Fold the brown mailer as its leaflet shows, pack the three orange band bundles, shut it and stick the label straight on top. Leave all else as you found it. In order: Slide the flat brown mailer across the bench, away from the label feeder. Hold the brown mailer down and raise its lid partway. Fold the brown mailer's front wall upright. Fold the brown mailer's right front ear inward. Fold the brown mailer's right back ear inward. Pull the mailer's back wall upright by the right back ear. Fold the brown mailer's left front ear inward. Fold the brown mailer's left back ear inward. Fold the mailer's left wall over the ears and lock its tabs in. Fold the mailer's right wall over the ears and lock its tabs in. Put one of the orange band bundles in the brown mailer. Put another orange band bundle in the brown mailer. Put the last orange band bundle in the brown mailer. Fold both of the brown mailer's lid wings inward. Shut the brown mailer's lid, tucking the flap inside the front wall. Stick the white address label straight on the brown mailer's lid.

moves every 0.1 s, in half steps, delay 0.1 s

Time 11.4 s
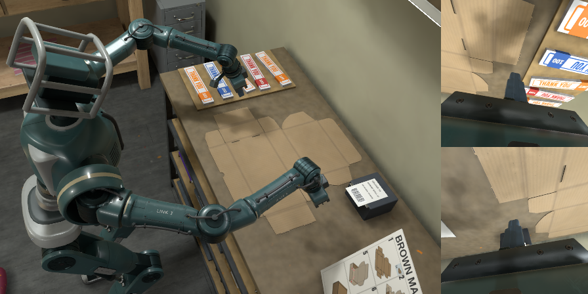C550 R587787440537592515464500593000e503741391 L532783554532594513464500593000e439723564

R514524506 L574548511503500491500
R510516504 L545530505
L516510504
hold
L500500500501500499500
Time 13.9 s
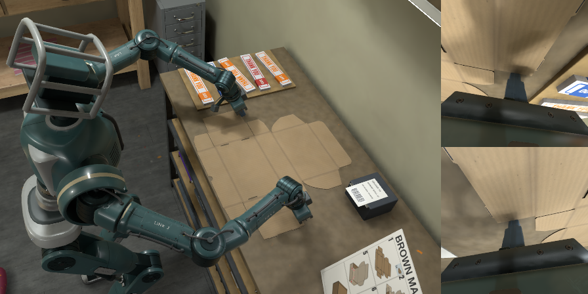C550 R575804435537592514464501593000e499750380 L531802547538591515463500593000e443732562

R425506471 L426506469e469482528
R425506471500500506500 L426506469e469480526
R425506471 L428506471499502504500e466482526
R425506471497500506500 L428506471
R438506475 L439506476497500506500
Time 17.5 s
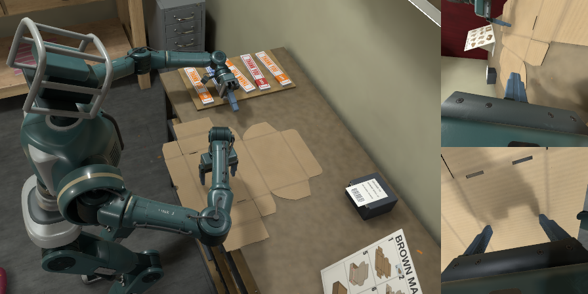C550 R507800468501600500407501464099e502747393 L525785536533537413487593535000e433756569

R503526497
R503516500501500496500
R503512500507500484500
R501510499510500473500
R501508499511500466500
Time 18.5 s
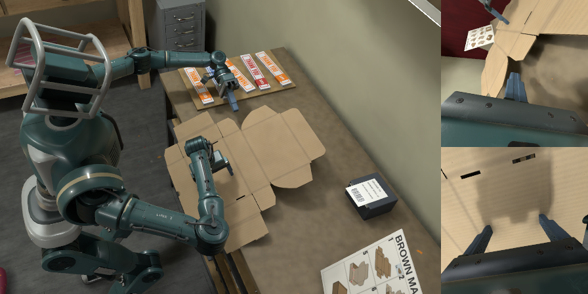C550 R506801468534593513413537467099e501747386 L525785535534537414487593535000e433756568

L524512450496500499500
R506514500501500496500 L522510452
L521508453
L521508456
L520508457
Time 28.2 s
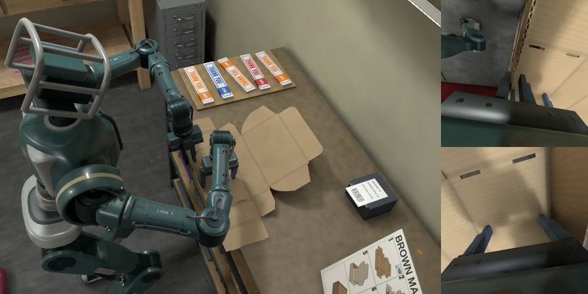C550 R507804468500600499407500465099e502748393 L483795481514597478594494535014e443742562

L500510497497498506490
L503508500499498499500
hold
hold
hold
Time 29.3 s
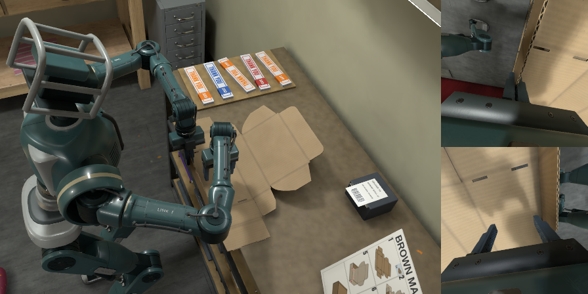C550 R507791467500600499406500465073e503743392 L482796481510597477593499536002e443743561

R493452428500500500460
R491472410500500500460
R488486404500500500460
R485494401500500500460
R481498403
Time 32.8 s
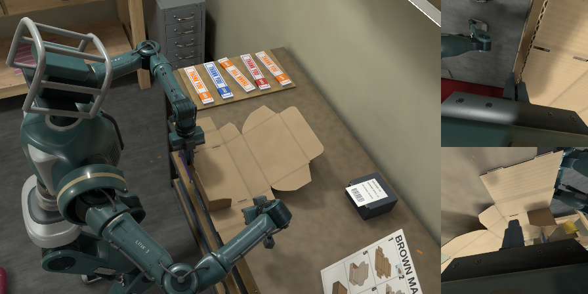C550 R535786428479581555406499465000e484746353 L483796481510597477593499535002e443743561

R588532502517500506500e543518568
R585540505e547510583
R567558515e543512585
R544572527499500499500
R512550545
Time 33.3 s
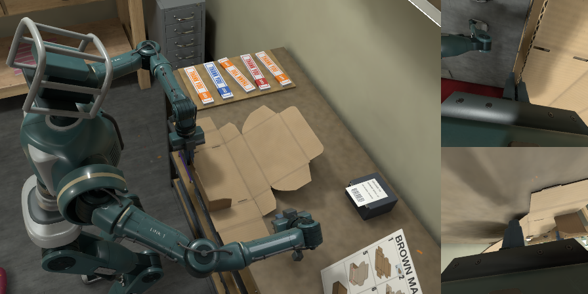C550 R555798430476573564406499465000e496751372 L483796481510597477593499535002e443743561

R485520558
R483504540
R494502514
hold
hold
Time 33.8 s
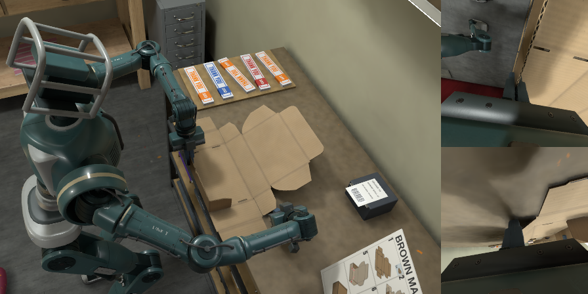C550 R554803439476573564406500465000e497755377 L483796481510597477593499536002e443743561

R493488499
R484474499
R472462506503500500500
R462454516504500501500
R458460526496500499500
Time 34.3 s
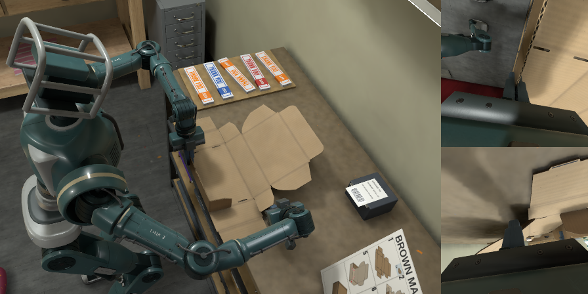C550 R549797440477573565406501466000e495754372 L483796481510597477593499536002e443743561

R461468531484500496500
R465476533476500493500
R470484533470500490500e511470511
R476490535467498490500e516470524
R482496535467498490500e519472532
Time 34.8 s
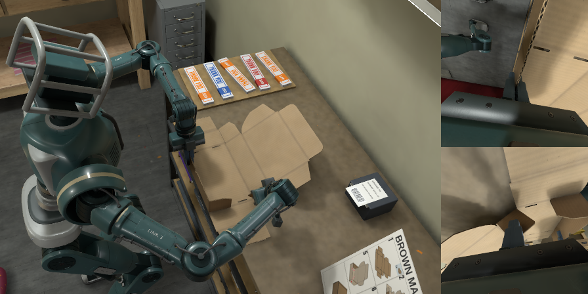C550 R540789448482585549406500465000e494748369 L483796481510597477593499536002e443743561

R489500534467500487500
R495504534467500487500
R497510537467500490500
R500516537467500490500
R503524537467500487500
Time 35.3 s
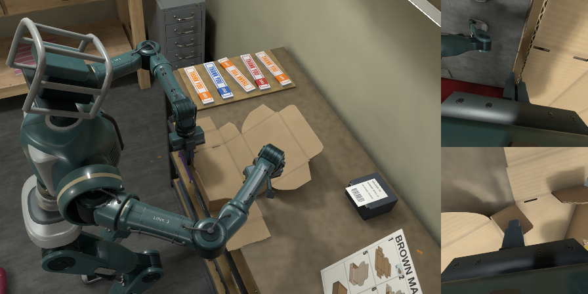C550 R538790457492598520406500465000e500742381 L483796481510597477593499536002e443743561

R504532538470500487500
R506546537477500492500
R512552534487500496500
R530530527
R550500524
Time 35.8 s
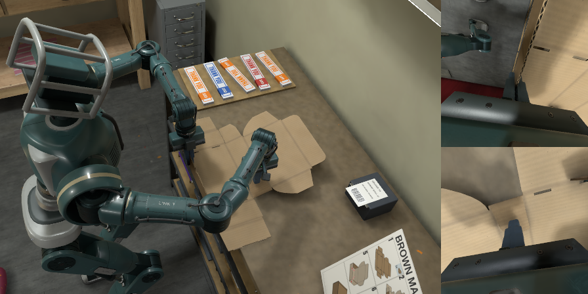C550 R540800467500600499406500465000e504742400 L483796481510597477593499536002e443743561

R560482522
R554478519501500499540
R524482504501500499540
R494484489501500499540e504484479
R479484482500500500540
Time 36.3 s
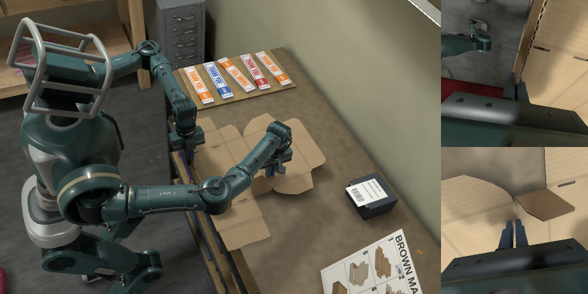C550 R550796470500600500406500465011e503741412 L483796481510597477593499536002e443743561

R476484482500500500540
R476484482500500500540
R477484480500500500540
R476486482500500500538
R476486482
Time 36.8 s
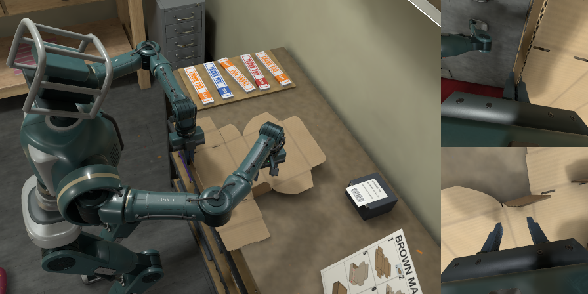C550 R544791465501600500406501465056e504738402 L482796481510597477593499536002e443743561

R476486482
R477486483
R486492489
hold
hold
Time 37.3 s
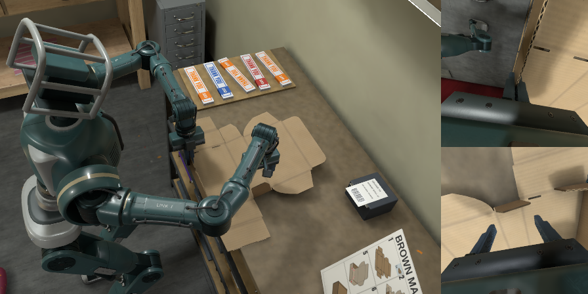C550 R539788461501600500406501465081e503736394 L482796481510597477593499536002e443743561

R501500501
hold
hold
hold
R515512473500498500525
R527520450
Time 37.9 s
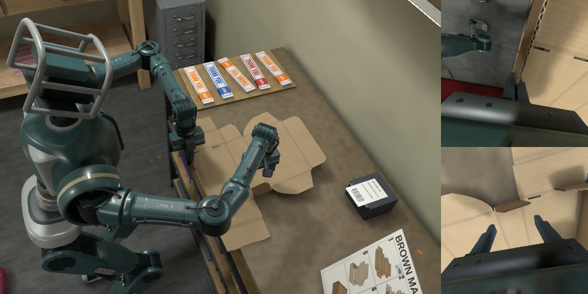C550 R539788461501600500407501464081e503736394 L482796481510597477593499535002e443743561

R504516456
R473506476
R463492483
R466482486499500501490
R467478487e493484476
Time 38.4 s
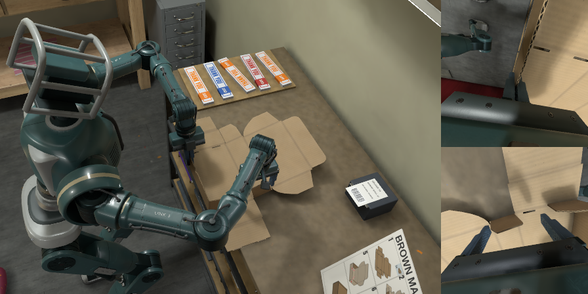C550 R536789451501600500407501464106e501738385 L482796481510597477594499535002e443743561

R465482487499500501480
R462488485
R460496486500500503493
R460502486
R459508485
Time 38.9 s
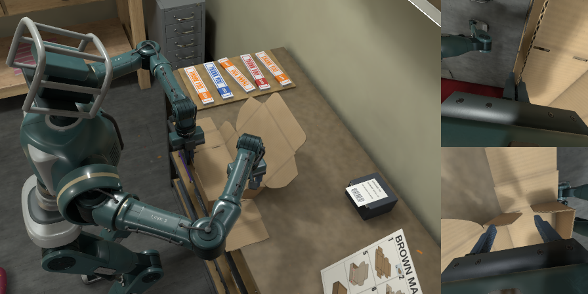C550 R526785448501600500407501464080e499736378 L482796481509597477594499535002e443743561

R462514485
R466518486499500501494
R476520490
R487520496
R496526499
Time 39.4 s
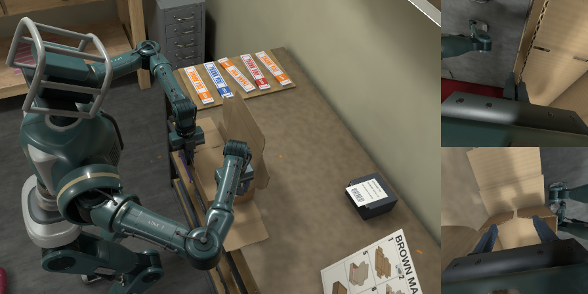C550 R518788444502600500407502464074e497737372 L482796481510597477594499535002e443743561

R496534501
R494536509
R493534516499500504507
R490534518
R490536516500500503509
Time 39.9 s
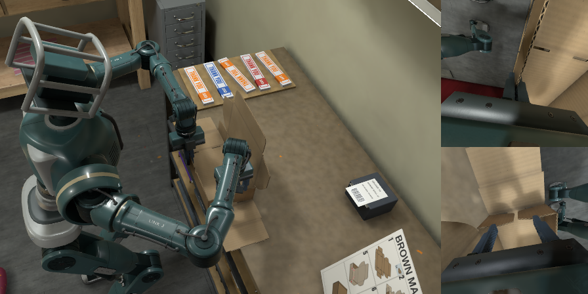C550 R518787447502600500407502464079e498737374 L482796481510597477594499535002e443743561

R492538511
R493540507
hold
hold
R497538500
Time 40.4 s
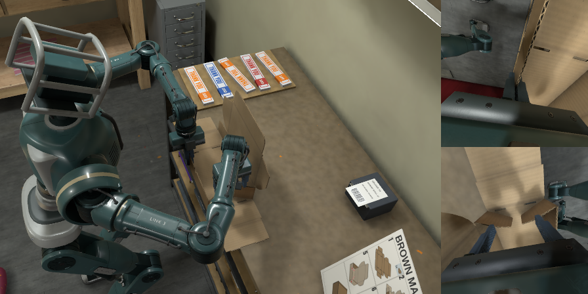C550 R517788449502600499407501464083e499738376 L482796481509597477594500535002e443743561

hold
hold
L503502500500500500500
hold
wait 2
L503502500500500500517
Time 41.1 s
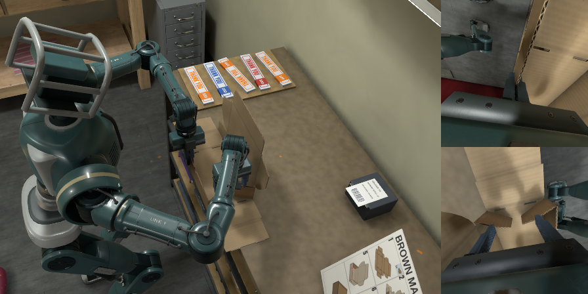C550 R516788449501600499407501464083e499738376 L482796481509597476594500535002e443743561

hold
hold
hold
L503498500
L499470507504498501500
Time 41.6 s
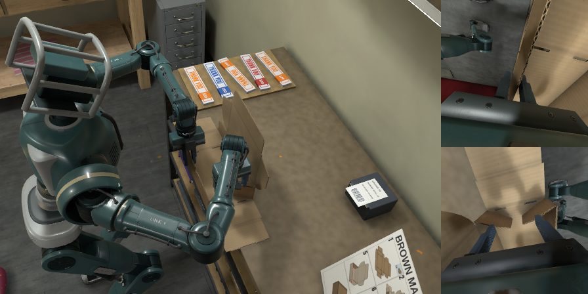C550 R517788450502600500407502464083e499738376 L482796481509597476594500535019e443743561

L493434518510498504481
L479428538511500506500
L462446558513500507500
L448472572514500508500
L442494575514500506500
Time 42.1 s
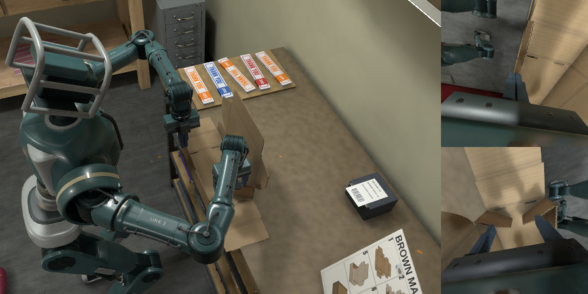C550 R516788450502600500407502464083e499738376 L476781491506599486594500535000e440735565

L452524565516500507500e456498538
L468552550516500507500e475506520
L495564534513502507500
L521560524509502506500
L545538520506500503500
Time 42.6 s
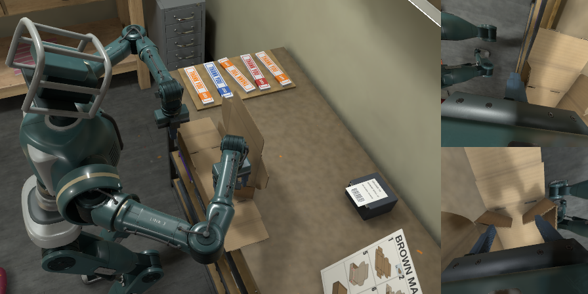C550 R517788450502600500407502464083e499738376 L467791506501600498594500535000e431735573

L562514519
L571504505
L573502488
L566502467
L556502452
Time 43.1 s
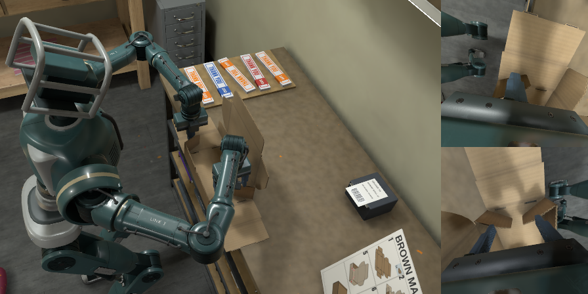C550 R517788450502600500407502464083e499738376 L484794506500600500594500535000e438738567

L539502435
L522502426e542494449
L501502428
L481500434
L481482456
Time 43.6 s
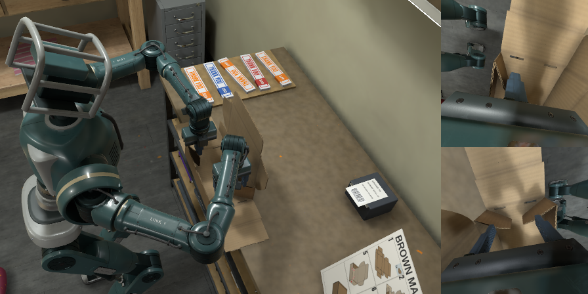C550 R517788450502600500407502464083e499738376 L489794489500600500594500535000e449737554

L496458484
L506444503
L511444511
L510462510
hold
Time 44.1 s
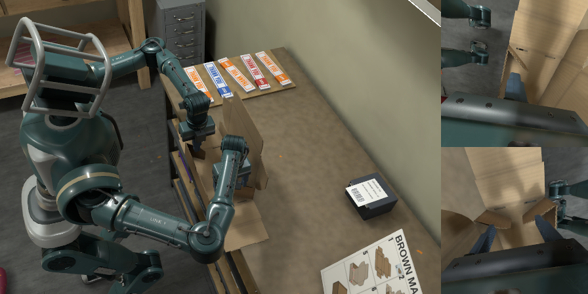C550 R517788450502600500407502464083e499738376 L488782487500600500594500535000e451732551

hold
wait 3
L503502497
hold
hold
hold
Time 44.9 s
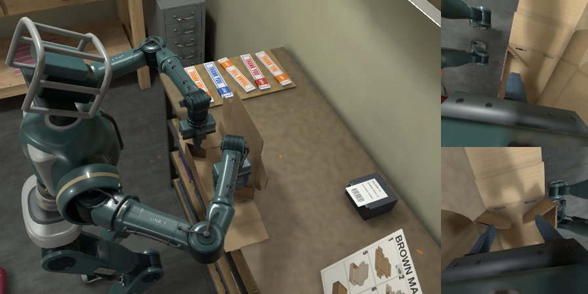C550 R517788450502600500407502464083e499738376 L488781487500600500594500535000e451732551

L500500537486500494500
L500498574473500490500
L498498591469500489500e413528602
L499496586469500489500e409524590
L502498586467500487500
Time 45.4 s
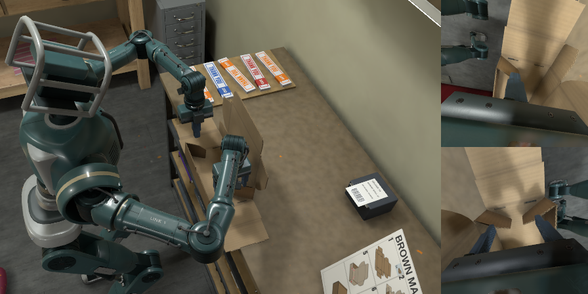C550 R516788450502600500407502464083e499737376 L488780502507598481594500535000e439736567

L508502586466500489500
L519506583467500490500
L529514579469500489500
L537516576469500489500
L541518575469500489500
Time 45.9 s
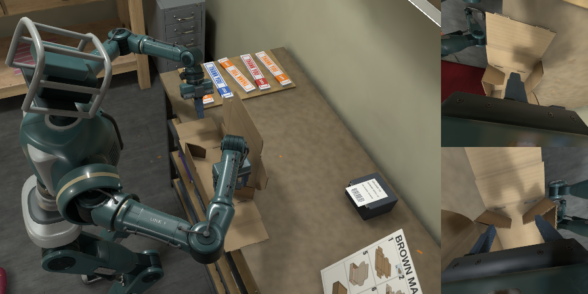C550 R516788450502600500407502464083e499738376 L492781524518586452594500535000e416745581

L553524561472500489500
L564530543479500490500
L572534507489500494500e552518473
L572538473e563512464
L560538442e559514463
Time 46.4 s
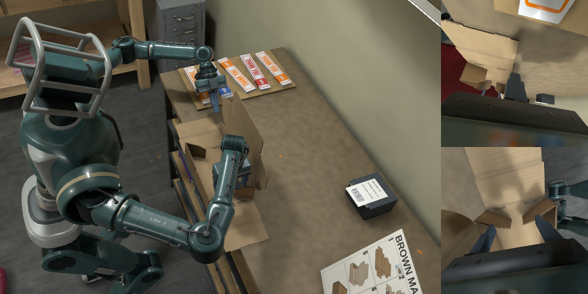C550 R516788450502600500407502464083e499738376 L508788535524573436594500535000e419753579

L535536428501500499500e537514474
L494524441504500490500
L460508463507500479500
L455502475510500470500
L467500473515500467500
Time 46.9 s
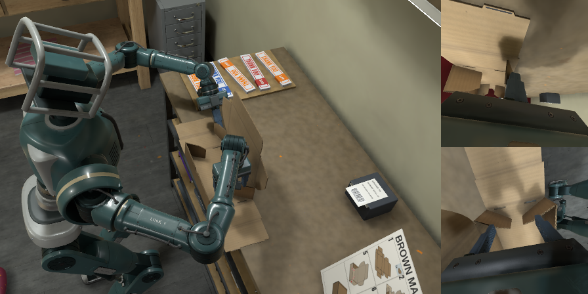C550 R516788450502600500407502464083e499738376 L508794521532572439593488535000e421756577

L476498470521498470500
L483496469524496473500
L490496470527494479500
L493498470531492486500
L497498469532488490500
